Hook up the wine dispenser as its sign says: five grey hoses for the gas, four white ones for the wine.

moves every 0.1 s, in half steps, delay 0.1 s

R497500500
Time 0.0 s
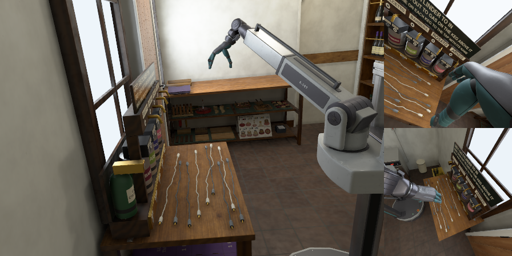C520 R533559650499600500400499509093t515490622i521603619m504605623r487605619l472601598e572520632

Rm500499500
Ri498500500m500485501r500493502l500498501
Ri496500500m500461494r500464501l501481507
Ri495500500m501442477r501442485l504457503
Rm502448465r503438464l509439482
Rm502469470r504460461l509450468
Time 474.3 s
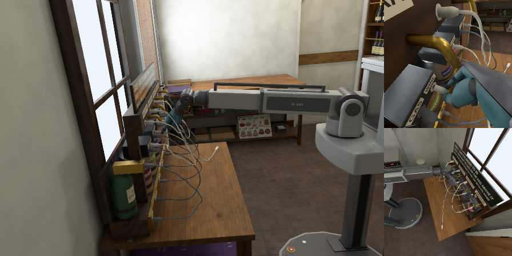C520 R451625586439572468491534594000t511540623i516563622m506536581r491530571l482531564e511582571

Rt505513496i501490498m501498500
Rt505515495i501488498
R492504497t503508498i501494499m500499500r500500499l500501500
R496502498t500501500i501500500m500501500l500500499
R499500498500500500500t500500499i501501500
R502498499t500500499i500501500
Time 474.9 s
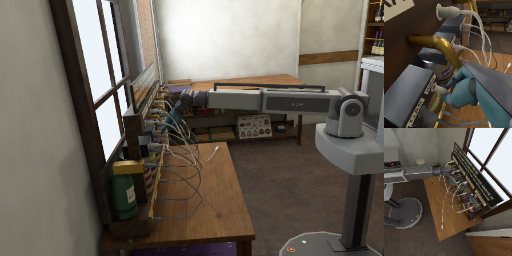C520 R451625587439572468490534594000t511538624i516563622m506535581r492530572l482531564e511582571

R502498499t500500499i500501500
R503500500t500499500m500499500
R504502499t500495500i499504500r500499500l500500501
R509504498t502490499i499508500m500500502r500500502l500501502
R511506498t503487499i499512500m500500505r500501503l500501504
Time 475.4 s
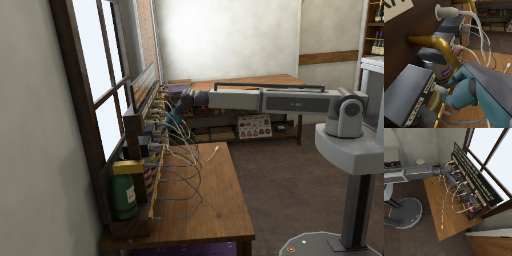C520 R452625586439572468490534594000t511537623i516566623m506536581r492530572l482531564e513582571

R511506501i500507500r500501503l500502504
R508506501t502495500i500502500m500500504r500501503l500501502
Ri500498500l500501502
Ri500497500r500500502
Ri499497500l501500503
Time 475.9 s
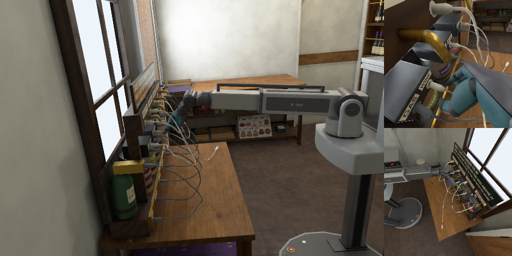C520 R454626586439572468490534594015t515524622i515574623m506536586r492531576l482532568e515583571

Ri499497500
Rt500504500
Rt500505500i500495500l500500501
Rt500505500i501493500
Rt500505500
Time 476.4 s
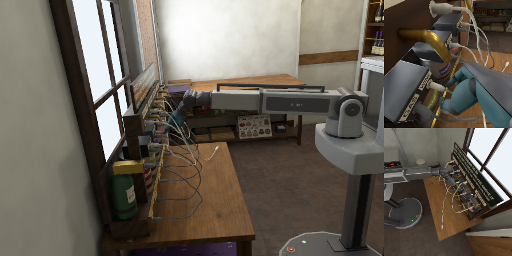C520 R454626586439572468490534594009t515528622i515569623m506536586r492531578l482532570e515583571

Rt500505500i501495500
Rt500504500i500495499
Rt500504500i500495499
Rt500504500
Rt500504500i499506501
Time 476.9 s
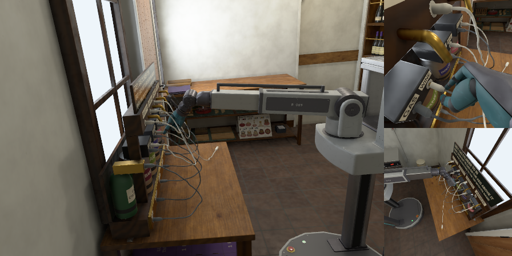C520 R454626586439572468490534594000t515534622i516561622m506536586r492531578l482532570e515583571

Rt500505500
Rt500505500
Rt500505500
Rt500505500
Rt500503498i501496499
Rt500505497i501493499m500499497r500499497l501500498
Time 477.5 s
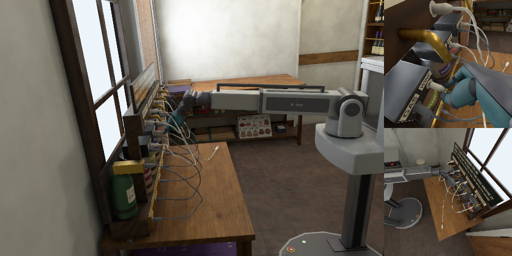C520 R454626586439572468490534594000t515540623i515567623m506537587r492531578l482532570e515583571

Rt499504499i500497500m500499500r499500500l500500501
Rt499503500i499501500m500500501
Ri500501500m500500501r500501501
Ri500497500
hold
Ri500500501
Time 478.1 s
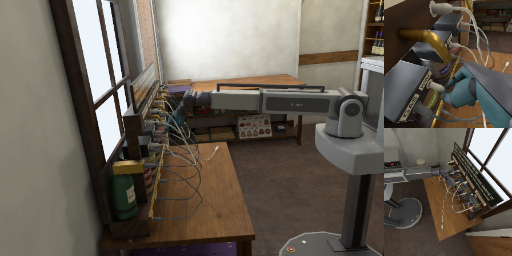C520 R454626586439572468490534594000t516541623i516563622m506537587r491532578l481532571e515583571

Rt500502499i500501500
Rt501513494i502488497m500499498r500499498l501500499
Rt503525487i504476492m500498496r500499496l502499497
Ri504477492l502499496
Ri504478492m501498496r500499496l502499496
Rt501518492i502484495m501498496r500499496l502499496
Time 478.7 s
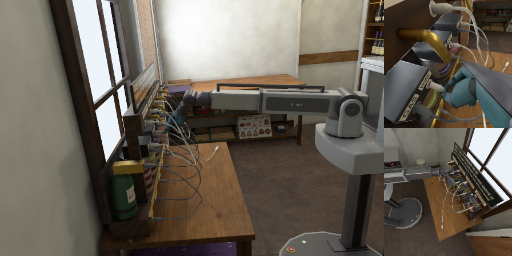C520 R454626586439572468490534594000t516543622i516559622m506537585r492531575l483531567e515583571

Rt500512495i501491497m501498496r500499496l501499496
Rt500507497i501495499m500498496r500499496l501500498
Rt500508497m500498496r500499496l500501499
Rr500500497
R497498500m500498497
R493496501t500509497i501494499m500498497
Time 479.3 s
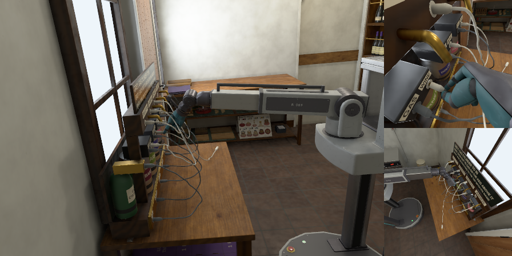C520 R455626586439572468490534594000t516542622i516560622m506536581r492529571l483531562e515583571

R487496501
R482498500t500510497i501493499r499500500l500500502
R476500500t502511496i501492498
R472502498t504512496i502491498r500500499
R473502497t504511496i501493498m501498499r500500499
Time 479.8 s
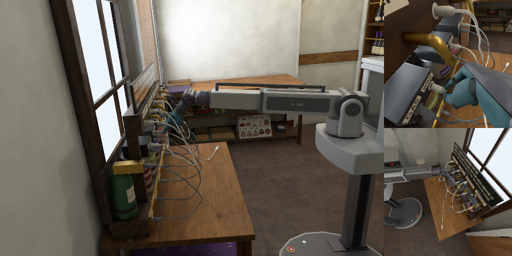C520 R453625586439573468491534594000t511540622i516560622m506535580r492530571l482531563e513583571

Rt504512496m501499500r500500501l501501502
hold
Rl501501502
Rt505515495i502490498
R490504495t503508498i501495499
R495502497t500500499i500499500m500500501l500500499
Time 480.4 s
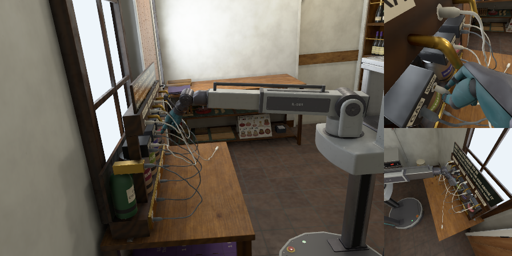C520 R451625586439573468491534594000t511539623i516562622m506535581r492530573l483531565e511582571

R497500497500500500500t500499500i500501500m500500501
R499498498m500500501
R502498499t500499500m500500499
R503498500t499499500i499500500m500500499
R504502499t499495499i499504500m500500501l500500501
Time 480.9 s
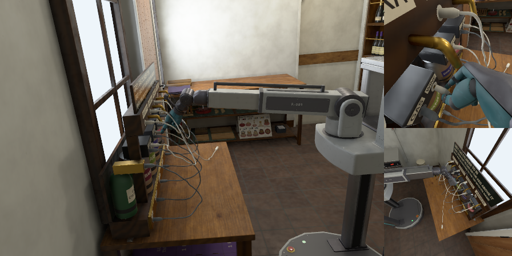C520 R451624586439573468491534594000t512537623i516565623m506535581r492530572l482531564e512582571

R507506499t501490499i499508500m500500502r500501503l500500504
R511508501t503488499i500512500m500501503
R513508499t503490500i500509500m500501503r500501503l500500504
R510506499498498501500t502494500i500504500r500501503l500501502
Ri500499500m500500502l500501502
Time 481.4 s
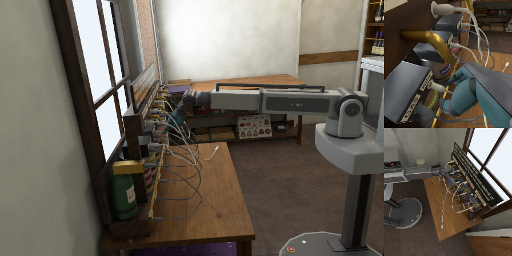C520 R454626586439572468490534594016t514525622i515576623m506536584r492531576l482531567e514583571

Rt501499500i500497500m500500502l500501502
Ri500497500l500501502
Ri500497500
Rt501504500i500499500m500500501
Rt500505500i500497500l500500501
R500502500t500505500
Rt500505500
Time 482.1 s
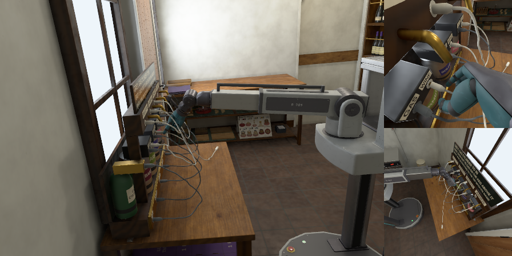C520 R454626586439572467490534593013t515526622i515572623m506536586r492532578l482532570e515583571

Rt500504500i500497500
Rt500504500
Rt500504500
Rt500504500i500497500
Rt500504500
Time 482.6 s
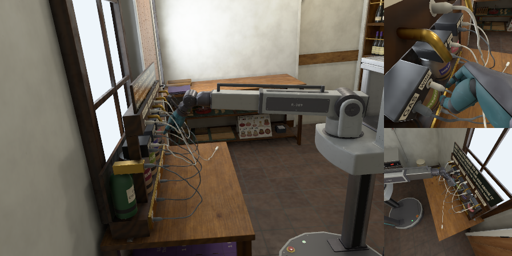C520 R454626586439572467490534593005t515532622i515568623m506536587r492532578l482532570e515583571

Rt500504500i500497500
Rt499504500i500496500
Rt500504500i501495499
Rt500504500i501495499
Rt500504500
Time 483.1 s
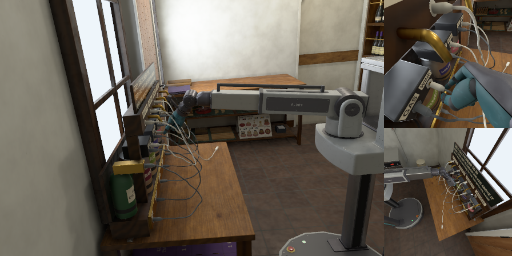C520 R454626586439572467490534593000t515538622i516563622m506536587r492532578l482532570e515583571

Rt500505500i499507501
hold
Rt500505497i499501500m500499498r500499498l501500499
Rt500506497i500496499m500498496r500499496l501499497
Rt499503499i500499500m500499500r499500500l500500501
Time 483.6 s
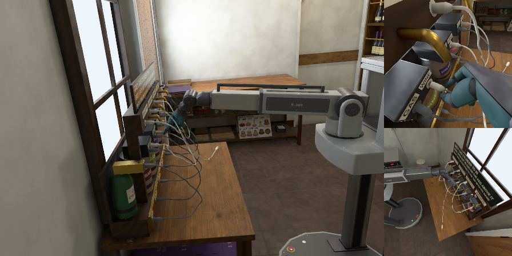C520 R454626586439572467490534593000t516540623i515567623m506537587r492531578l482532570e515583571

Rt499502500i500500501r500500501
Rm500500501
Ri500498500
Ri501495499
hold
hold
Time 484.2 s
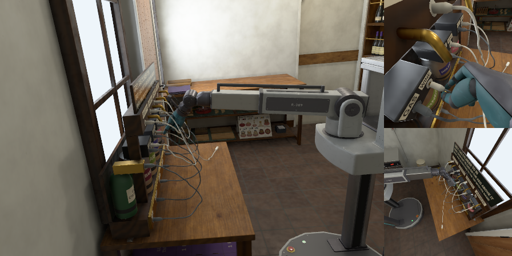C520 R454626586439572467490534593000t515541622i516563622m506537587r492531578l481532571e515583571

Rt500503498i500501500r500500499l501500500
Rt500509496i500496499m500498497r500499497l501500498
Rt502516493i502487497m500498496r500499496l502499496
Rt501514494i501489497m500498496r500499496
Rm500498496r500499496l502500496
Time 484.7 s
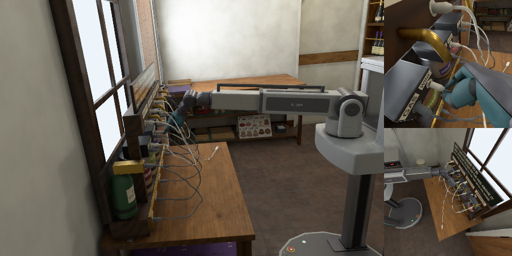C520 R454626586439572467490534593000t516543621i516560622m506537585r492531576l482532569e515584571

Rt501516494i502488497m500498496r500499496l502500496
Rm500498496r500499496
Rm501498496r500499496l501499496
R496498501t501517493i502487496m501499496r500499496l500499496
R491496502r500499496
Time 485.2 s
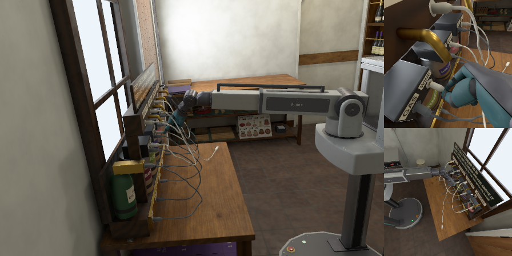C520 R455626586439572467490534593000t516543622i516559622m506536582r492529571l484531563e515583571

R487496503t502518492i503485495m500499496r500499496l500500497
R482498500t502521491i503481494m500499496r500499496
R475500498t503524488i504478492r500500496l501501498
R470502497t504526486i504474490m500499496
R469504495t506529484i505471488
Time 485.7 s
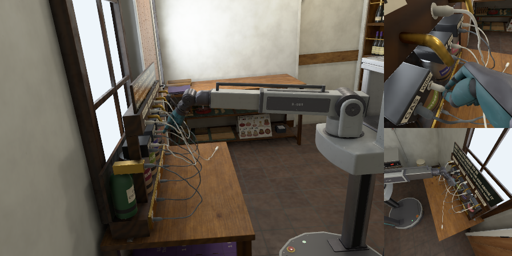C520 R453625587439572467490534593000t513545621i516560622m506537581r492528566l483530558e513583571

Rt507531482i506469486m501499496r499501498
Rm501499496
Rr499501498
hold
R483500496t508526485i505473489m500499498r500500499l500500502
R489500496t506508495i502488496m500498500r500500503l501499504
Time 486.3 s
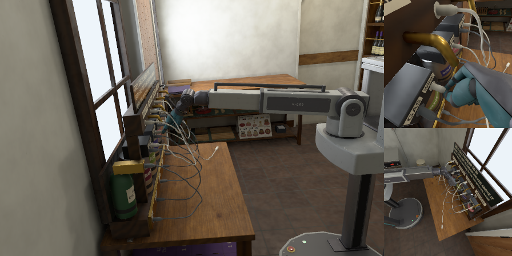C520 R452625586439573467491534593000t511546621i516559622m506538579r492529565l483531557e512583571

R495498497500500500500t504485501i500506501m500498505r500501507l500500509
R500498497t504478501i499512501m500498504r500500508l499501512
R503496497t504476501i499514501r500501504l499502510
Rt501486501m500500504r499501503
R504500502t500495500i500503500m500500502r499501503
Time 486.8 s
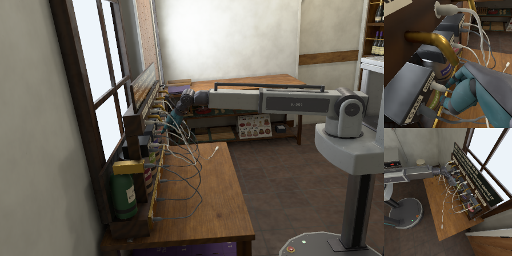C520 R452625586440573467491534593011t515527622i515569623m506536583r492529574l482531567e513582571

R507500502r499501503l500501502
Rt500501500m500500501r500501503
R501500502
Rl501500501
Rm500500501
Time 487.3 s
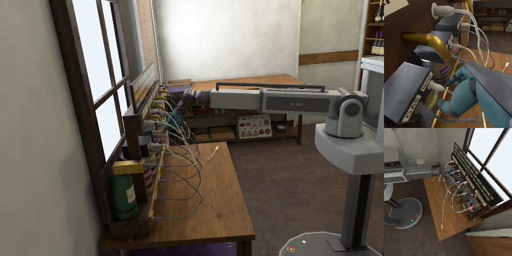C520 R454625586439573467491534593017t515522622i515573623m506537586r492531578l481532571e514582571

hold
R510496502
R528490505
R552486508500502500500
R573484508500504500500
R587486509500510503500
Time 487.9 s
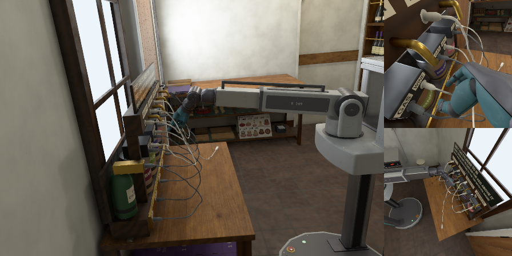C520 R462622587439572468492534594017t515523622i515573623m506536587r492531579l482532571e521581571

R599494510501518504500
R603502508501524504500
R604506510501526504500
R599512519503528503500
R593522536504532502500
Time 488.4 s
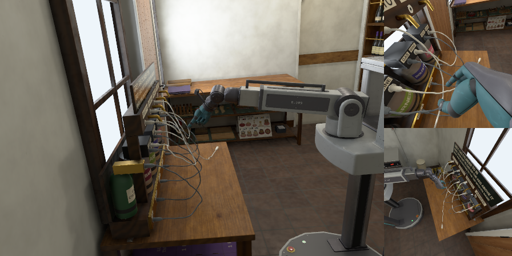C520 R490622590431570481508533594017t515523622i515572623m506536587r492531579l482532571e547581567

R579534551507536499500
R562542562507536496500
R548546573506536495500
R536552580506538495500
R530554583506536492500
